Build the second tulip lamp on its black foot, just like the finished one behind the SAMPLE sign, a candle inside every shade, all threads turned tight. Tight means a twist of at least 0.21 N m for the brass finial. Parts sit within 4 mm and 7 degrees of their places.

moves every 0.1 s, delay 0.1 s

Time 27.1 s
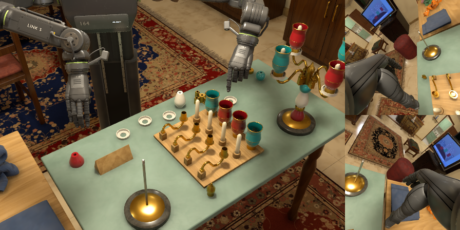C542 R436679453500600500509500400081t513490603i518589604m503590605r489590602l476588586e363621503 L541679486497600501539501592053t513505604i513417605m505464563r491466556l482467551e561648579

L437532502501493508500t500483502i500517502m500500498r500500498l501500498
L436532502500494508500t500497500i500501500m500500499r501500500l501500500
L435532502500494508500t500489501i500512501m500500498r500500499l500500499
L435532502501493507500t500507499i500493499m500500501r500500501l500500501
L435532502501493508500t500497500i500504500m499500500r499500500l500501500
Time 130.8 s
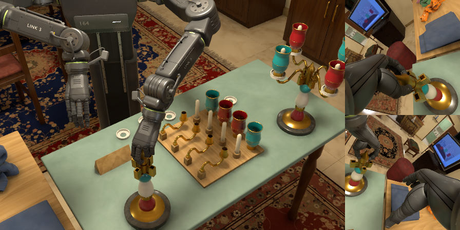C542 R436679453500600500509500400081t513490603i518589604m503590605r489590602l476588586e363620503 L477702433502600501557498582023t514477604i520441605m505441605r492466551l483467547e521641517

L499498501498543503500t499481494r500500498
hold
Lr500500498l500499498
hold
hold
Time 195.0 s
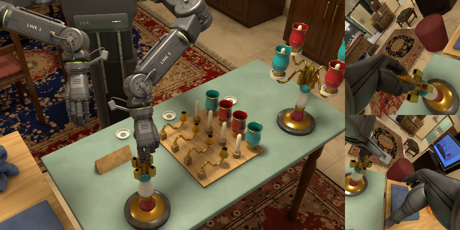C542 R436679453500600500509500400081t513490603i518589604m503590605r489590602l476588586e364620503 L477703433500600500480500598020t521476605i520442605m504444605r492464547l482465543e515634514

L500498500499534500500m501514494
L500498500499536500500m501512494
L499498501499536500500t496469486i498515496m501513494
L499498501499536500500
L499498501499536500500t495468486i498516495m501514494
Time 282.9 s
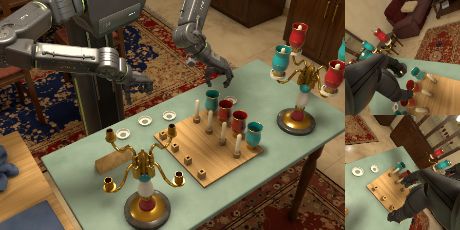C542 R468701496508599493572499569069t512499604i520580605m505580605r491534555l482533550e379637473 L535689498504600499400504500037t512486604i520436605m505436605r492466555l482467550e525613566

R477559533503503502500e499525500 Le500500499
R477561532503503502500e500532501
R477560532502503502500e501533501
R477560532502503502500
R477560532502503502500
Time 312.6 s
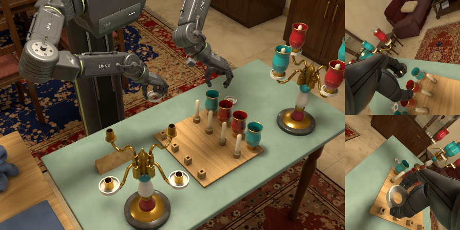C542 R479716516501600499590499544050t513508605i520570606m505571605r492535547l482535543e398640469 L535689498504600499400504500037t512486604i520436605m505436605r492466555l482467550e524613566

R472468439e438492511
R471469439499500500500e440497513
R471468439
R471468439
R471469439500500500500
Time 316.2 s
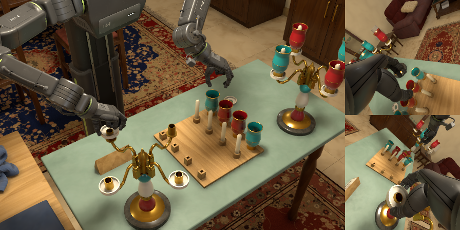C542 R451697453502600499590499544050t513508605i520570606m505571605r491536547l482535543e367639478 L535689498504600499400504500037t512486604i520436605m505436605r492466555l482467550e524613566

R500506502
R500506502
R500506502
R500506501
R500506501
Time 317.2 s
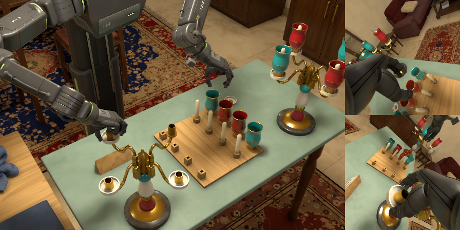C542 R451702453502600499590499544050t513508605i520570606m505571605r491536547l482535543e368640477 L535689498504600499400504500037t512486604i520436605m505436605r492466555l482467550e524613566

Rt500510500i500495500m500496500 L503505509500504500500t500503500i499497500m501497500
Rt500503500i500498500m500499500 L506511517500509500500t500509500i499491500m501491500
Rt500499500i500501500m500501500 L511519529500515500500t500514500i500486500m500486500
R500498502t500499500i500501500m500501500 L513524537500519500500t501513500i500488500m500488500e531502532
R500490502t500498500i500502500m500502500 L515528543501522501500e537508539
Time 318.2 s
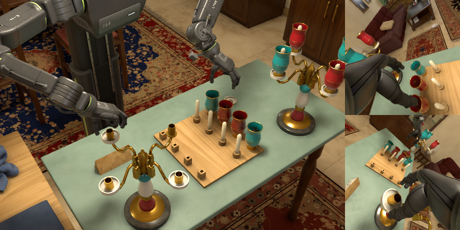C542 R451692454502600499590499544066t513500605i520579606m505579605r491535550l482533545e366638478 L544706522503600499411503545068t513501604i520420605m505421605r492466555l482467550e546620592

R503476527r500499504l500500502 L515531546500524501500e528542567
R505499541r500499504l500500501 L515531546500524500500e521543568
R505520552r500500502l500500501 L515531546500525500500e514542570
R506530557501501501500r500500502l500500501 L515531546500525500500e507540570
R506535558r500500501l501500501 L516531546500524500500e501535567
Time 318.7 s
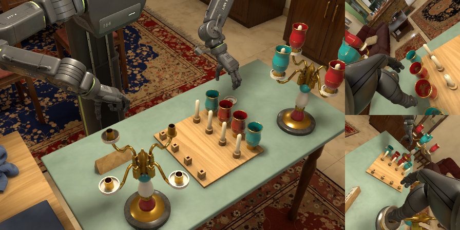C542 R452691468500600499590500543068t513499605i520579606m505580605r491534555l481533548e363639480 L550718539502600499431502572068t513501604i520420605m505421605r492466555l482467550e554636619

R506535558l501500501e499506500 L516531546500524500500e495530563
R506535557l501500501 L516531546500524500500e491525557
R506533555l500500502 L516531545501524501500e489520551
R505528548 L516531545501524500500e488516544
R503522537 L516531545501525501500e489511534
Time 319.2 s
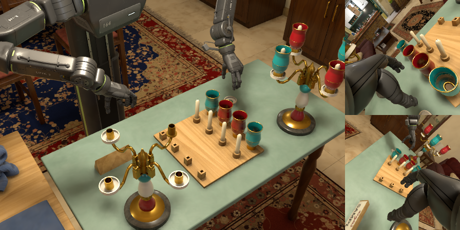C542 R455706491500600499591501542068t513499605i520579606m505580605r491534556l482533550e364641480 L557732559501600500462501592068t513501604i520420605m505421605r492466555l482467550e551646641

R501513524 L515531544500525500500e492503524
L513532541500525501500e499492505
L511531532499522500500e506487484
L509522519499515499500e507489479
hold
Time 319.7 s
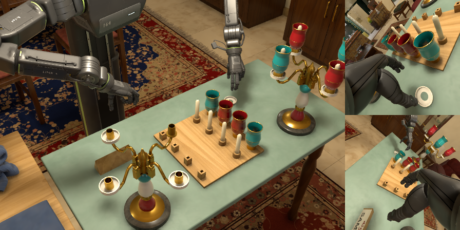C542 R456708496500600500591500542068t513499605i520579606m505580605r491534556l482533550e365641479 L560744571499600499489501599068t513501604i520420605m505421605r492466555l482467550e551645643

R499500500 L504504503
hold
hold
hold
hold
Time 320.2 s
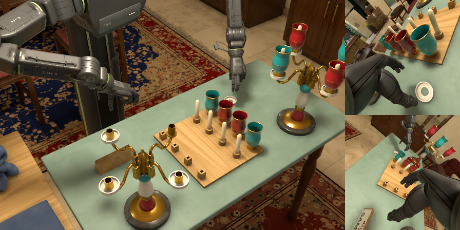C542 R456708495500600500591500542068t513499605i520579606m505580605r491534556l482533550e365641479 L562745572500600499491501600068t513501604i520420605m505421605r492466555l482467550e551644642

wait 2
R499500500
R499501499
R499501499500501500500
R499500500
hold
R499499501500500500500
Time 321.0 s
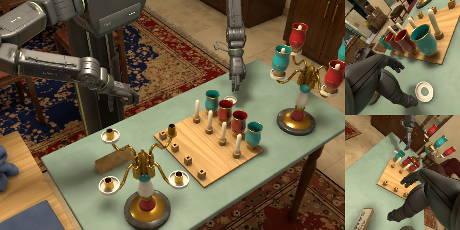C542 R455709495500600500591500542068t513499605i520579606m505580605r491534556l482533550e365641479 L562745572500600499491501600068t513501604i520420605m505421605r492466555l482467550e551644642

hold
Le498503504
Le496510511
hold
Le490524523
Le487531529
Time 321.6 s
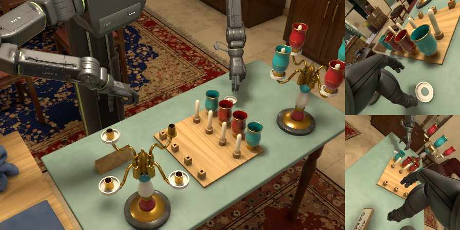C542 R455709495500600500591500542068t513499605i520579606m505580605r491534556l482533550e365641479 L562745572500600499491501600068t513501604i520420605m505421605r492466555l482467550e551645643

Le486531529
Le488525520
Le490522514
Le490520513
R499500500 Le490518512
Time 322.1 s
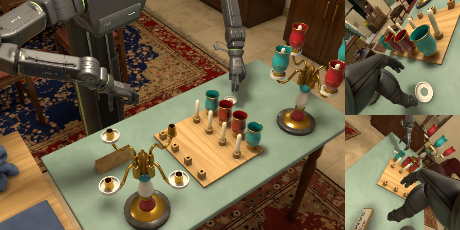C542 R455709495500600500591500542068t513499605i520579606m505580605r491534556l482533550e365641479 L562745572500600500491500600068t513501604i520420605m505421605r492466555l482467550e546656652

Le490518511
Le490519509
Le489521509
Le489520508
Le488522508
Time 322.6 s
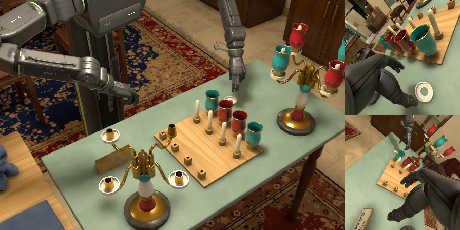C542 R455709495500600500591500542068t513499605i520579606m505580605r491534556l482533550e365641479 L562745572500600500491500600068t513501604i520420605m505421605r492466555l482467550e542664656

Le487523507
Le485526507
Le486523506
hold
hold
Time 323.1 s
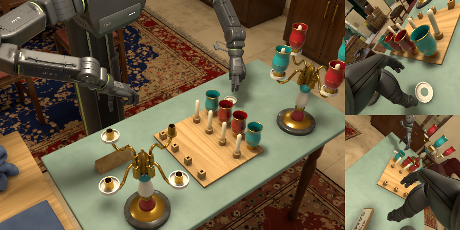C542 R455709495500600500591500542068t513499605i520579606m505580605r491534556l482533550e365642479 L562745572500600499491501600068t513501604i520420605m505421605r492466555l482467550e537672659

hold
hold
hold
L499508501500503500500
L499518502500505500500
L500530502500509500500
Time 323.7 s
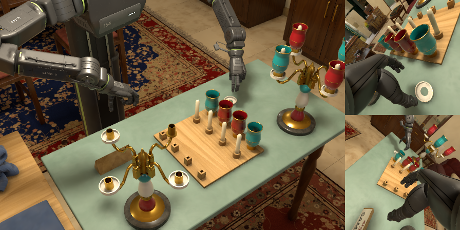C542 R455709495500600500591500542068t513499605i520579606m505580605r491534556l482533550e365642479 L562747572500600499494501600068t513501604i520420605m505421605r492466555l482467550e536674659

L501537503501510499500
L500537503501510499500
L499531503500509499500
L499519502500506500500
hold
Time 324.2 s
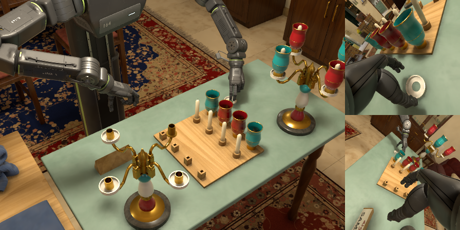C542 R455709495500600500591500542068t513499605i520579606m505580605r491534556l482533550e365642479 L562760573500600500506500600068t513501604i520420605m505421605r492466555l482467550e534682654

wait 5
L499500500
hold
hold
hold
L499507500
L499515501t500495500i500502500m500503500
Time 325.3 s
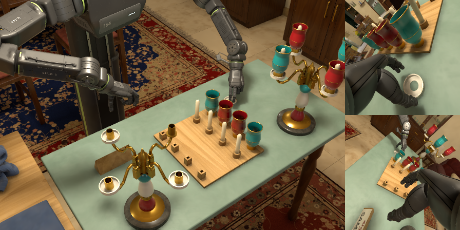C542 R455709495500600500591500542068t513499605i520579606m505580605r491534556l482533550e365642479 L562761573500600500507500600068t513501604i520420605m505421605r492466555l482467550e534683653

L498521501t500489500i500508500m500509500
L499521501t500487500i500511500m500512500
L499515500t500494500i500510500m500505500
Lt500496500i500504500m500505500
Li500499500m500501500
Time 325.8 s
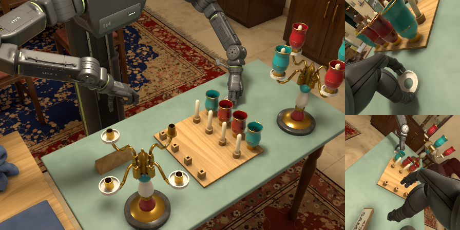C542 R455708495500600500591500542068t513499605i520579606m505580605r491534556l482533550e365642479 L562767573500600500507500600051t513493604i520430606m505430605r492466555l482467550e532687650

Lt500490500i500501500m500504500r500500499l500500499
Lt501487500i500504500m500505500r500500497l501500498
Lt501486499m500505499
Lt501486499i499506500m500506499l501499498
L499498500r500500498l501500498
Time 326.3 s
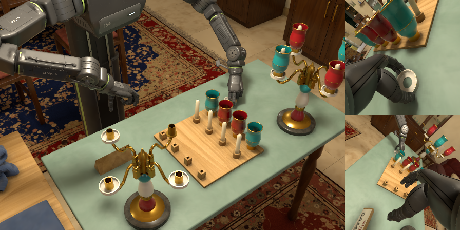C542 R455709495500600500591500542068t513499605i520579606m505580605r491534556l482533550e365642479 L562768573500600500507500600049t513492604i520430606m505430605r492466553l483467548e532687650

L499488500r500500498
L499476500r500500498l500500498
L499464501
L499455501m500507499r500500498l500500498
L499446501
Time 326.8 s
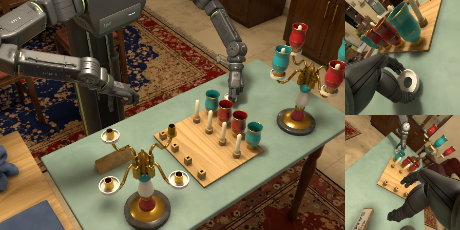C542 R455709495500600500591500542068t513499605i520579606m505580605r491534556l482533550e365642479 L562759573500600500507500600049t513491604i520429606m505430605r492466550l482467545e534682654

L498438499
L495433493m500506499r500499498l500499499
L490432485
L483440471
L475450459499500501500
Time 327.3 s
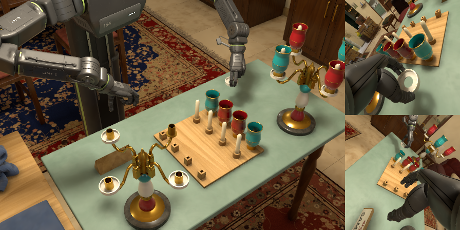C542 R455709495500600500591500542068t513499605i520579606m505580605r491534556l482533550e365642479 L559734569500600500507500600049t513491604i520429606m505431605r492466548l482466544e538670659

L470461448
L467468443r499499499l500499499
L465472440
L464473439
L464473439
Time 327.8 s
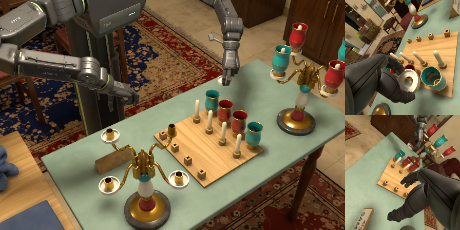C542 R455709495500600500591500542068t513499605i520579606m505580605r491534556l482533550e365642479 L547721547499600500507500600049t513491604i520429606m505431605r491465547l482465543e541679644

L464473439499500500500
L464473439
L464474440e500508433
L464473439e502497433
L465474440499500500500e504485434
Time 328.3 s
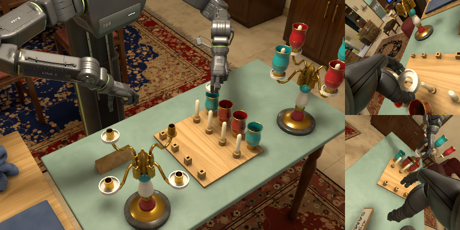C542 R455709495500600500591500542068t513499605i520579606m505580605r491534556l482533550e365641479 L533711523499600500507500600049t513491604i520429606m505431605r491465547l482465543e542684618

L465473440e502480434
L465474440e499475434
L464474440e494473434
L465474440e487475435
L464473440e483472436
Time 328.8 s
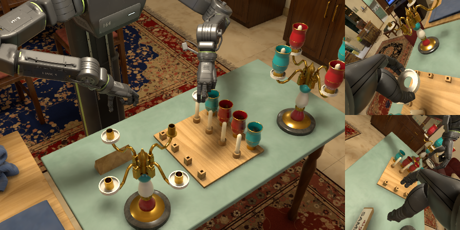C542 R455709495500600500591500542068t513499605i520579606m505580605r491534556l482533550e365641479 L520701498499600500507500600049t513491604i520429606m505431605r491465547l482465543e541675592

L465473441498500501500e480467438
L464474441e477460440
L465474441e470461442
L466474441
L467475442e455466446
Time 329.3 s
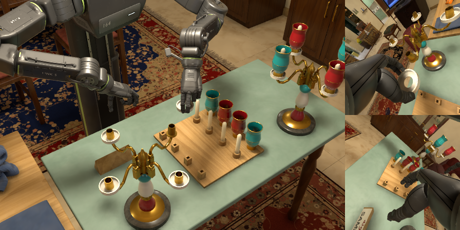C542 R455709495500600500591500542068t513499605i520579606m505580605r491534556l482533550e365641479 L506691474498600499507501600049t513491604i520429606m505431605r491465547l482465543e531661568

L470484450e456471455
L476496460e461475464
L485510475e474485479
L493518487e485494489
L499517496e494499496
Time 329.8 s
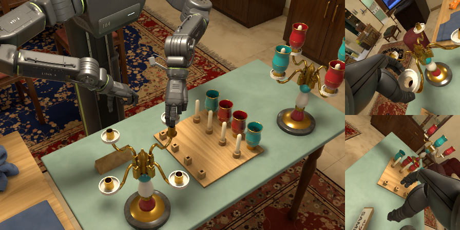C542 R455709495500600500591500542068t513499605i520579606m505580605r491534556l482533550e365641479 L496690458498600499507501600049t513491604i520429606m505431605r491465547l482465543e518652555

hold
hold
hold
hold
hold
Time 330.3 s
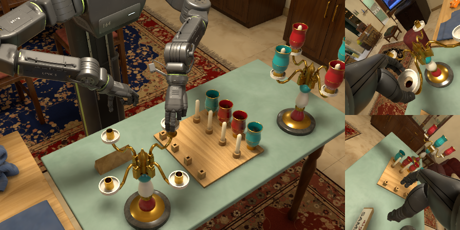C542 R455709495500600500591500542068t513499605i520579606m505580605r491534556l482533550e365641479 L497693458498600498507502600049t513491604i520429606m505431605r491465547l482465543e517652555

hold
hold
L501499503
hold
hold
L500499503
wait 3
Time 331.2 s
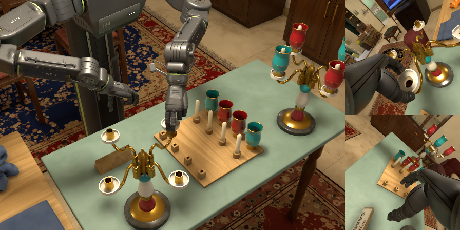C542 R455709495500600500591500542068t513499605i520579606m505580605r491534556l482533550e365641479 L497693458498600498507502600049t513491604i520429606m505431605r491465547l482465543e518652555

L501500502500500501500
L503501503500500502500
L503503503499500503500e502501500
L503504503e503498501
L501505502e501498500
L501506502500500501500e499500500
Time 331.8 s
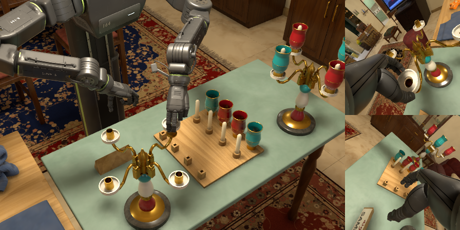C542 R455709495500600500591500542068t513499605i520579606m505580605r491534556l482533550e365641479 L498695458496600498507503600049t513491604i520429606m505431605r491465547l482465543e519652556

L500507502
L500507502
L500506502t502487499m500505499r500499500
L500506502
L500506502
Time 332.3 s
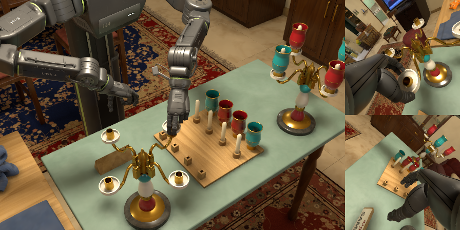C542 R455709495500600500591500542068t513499605i520579606m505580605r491534556l482533550e365642479 L498697458495600498507503600049t513491604i520429606m505431605r491464547l482465543e519653556

L500506502
L500506502
L500507502
L499507502
L499507502
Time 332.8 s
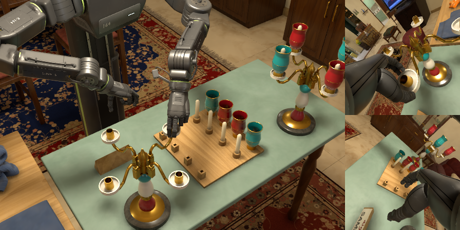C542 R455709495500600500591500542068t513499605i520579606m505580605r491534556l482533550e365642479 L498700458495600498507503600049t514491605i520429606m505431605r491464547l482465543e519655556

L499505502
L500503502
hold
Lt500487498
hold
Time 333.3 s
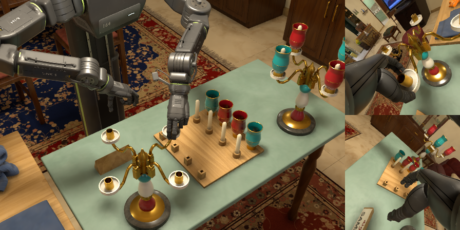C542 R455709495500600500591500542068t513499605i520579606m505580605r491534556l482533550e365642479 L498702458495600498507503600049t514491604i520429606m505431605r491464547l482465543e518656556

hold
Lt500494500i500503500m500503500
Lt500500501i500501500m500501500
Lt500501500i500499500m500499500
L500498502t500501500i500498500m500498500
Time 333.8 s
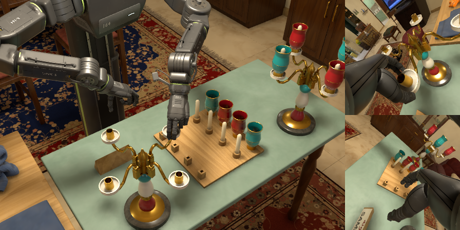C542 R455709495500600500591500542068t513499605i520579606m505580605r491534556l482533550e365642479 L498702458495600498507503600051t513493605i520429606m505430605r491464547l482465543e518656556

L500489502t500501500i500497500m500497500
L500478502t500502500i500497500m500497500
L500467502t500508500i500492500m500492500r500501503l500500502e502480497
L500461503i500494500l500501503e504472499
L504456509500501499500i500497500r500501506l501502505e510469503
